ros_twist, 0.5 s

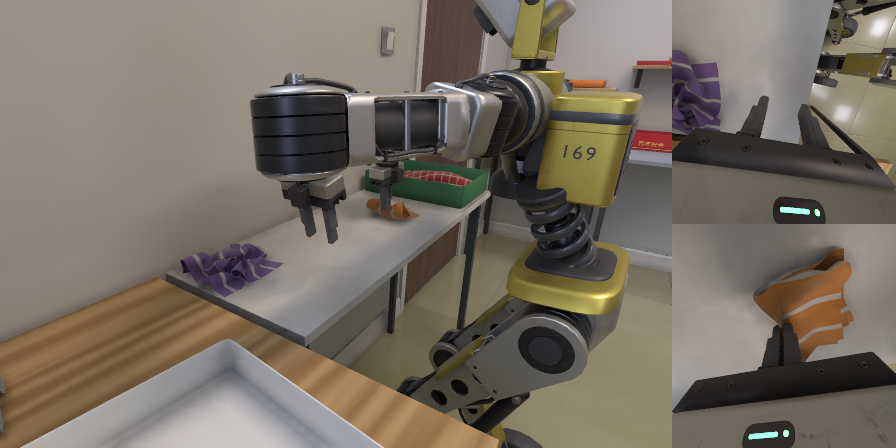R 422 -188 42, 0 -5 -100, -2 -100 5, 3. L 306 250 123, -1 -24 -97, -100 1 1, 42. Base. Camera -150 805 413, 57 -74 -35, -79 -61 1

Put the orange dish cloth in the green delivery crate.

right_twist: {linear: {x: 0.006, y: -0.040, z: 0.099}, angular: {x: -0.10, y: 0.01, z: -0.14}}
right_gripper: {position: 0.000}
left_twist: {linear: {x: 0.000, y: 0.000, z: 0.000}, angular: {x: 0.00, y: 0.00, z: 0.00}}
left_gripper: {position: 0.042}
cmd_vel: {linear: {x: 0.000, y: 0.000}, angular: {z: 0.000}}
